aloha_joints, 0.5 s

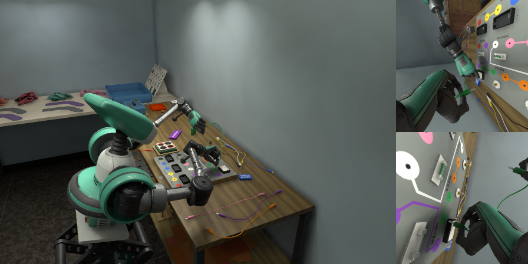R joints 89 -1 -80 80 18 -75 9, 633 135 874, 63 -43 -65, 56 83 0, 0, tips 18 35 106, 19 55 109, 6 45 63, -10 43 56, -22 42 51. L joints 71 50 -18 79 106 -91 -111, 622 290 1001, 69 -32 -65, 43 90 0, 1, tips 19 -35 106, 19 -56 107, 6 -45 63, -10 -43 55, -22 -42 50. Torso joints 148. Base. Camera -35 -1048 1667, 38 83 -41, 91 -41 0
[1.231, 0.866, -0.318, 1.379, 1.843, -1.584, -1.946, 0.01, 0.019, -0.035, 0.106, 0.019, -0.056, 0.107, 0.006, -0.045, 0.063, -0.010, -0.043, 0.055, -0.022, -0.042, 0.050, 1.562, -0.014, -1.404, 1.393, 0.310, -1.304, 0.165, 0.00, 0.018, 0.035, 0.106, 0.019, 0.055, 0.109, 0.006, 0.045, 0.063, -0.010, 0.043, 0.056, -0.022, 0.042, 0.051, 0.148, 0.000, 0.000, 0.000]

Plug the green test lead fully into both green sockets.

[1.231, 0.866, -0.318, 1.379, 1.842, -1.584, -1.946, 0.00, 0.019, -0.042, 0.103, 0.020, -0.049, 0.103, 0.006, -0.045, 0.062, -0.010, -0.043, 0.055, -0.022, -0.043, 0.050, 1.540, -0.018, -1.420, 1.387, 0.286, -1.292, 0.183, 0.00, 0.020, 0.055, 0.094, 0.023, 0.036, 0.094, 0.006, 0.045, 0.063, -0.010, 0.043, 0.056, -0.021, 0.042, 0.051, 0.148, 0.000, 0.000, 0.001]
